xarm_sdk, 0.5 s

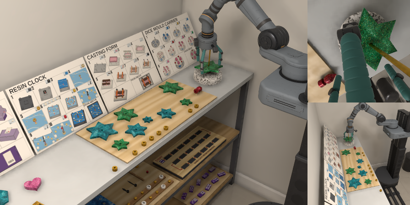R 608 -163 98, 5 -16 -99, 25 -95 17, 128. Base. Camera -422 1563 1075, 54 -66 -52, -77 -63 1
arm.set_servo_cartesian([608.4, -163.4, 98.5, 170.2, -0.2, 14.5])
arm.set_gripper_position(849)
base.move(0.0, 0.0, 0.0)

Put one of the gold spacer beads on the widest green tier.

arm.set_servo_cartesian([568.7, -63.1, 103.6, 172.9, -0.3, 25.6])
